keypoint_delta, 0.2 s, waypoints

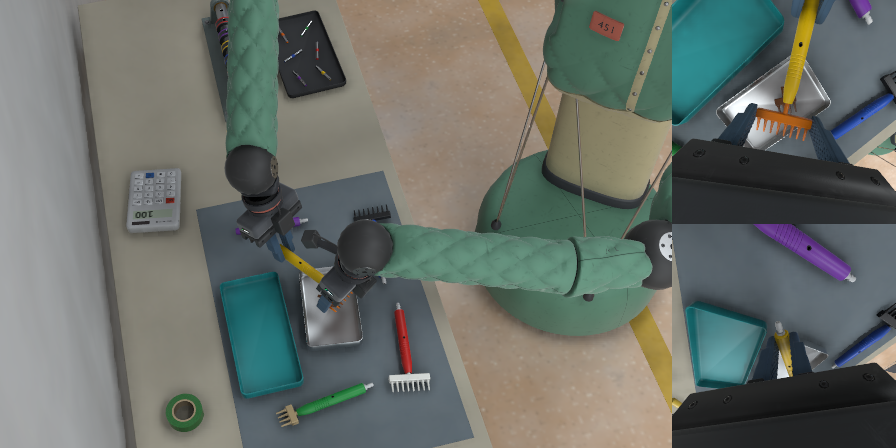R -130 1491 955, 20 97 -17, 65 0 76, 17. L -30 1491 869, -22 96 19, 65 0 76, 71. Camera 1555, -2 83 56, 100 2 0

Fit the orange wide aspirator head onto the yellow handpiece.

R500500500511500512490501487 L499500502493500492505500507
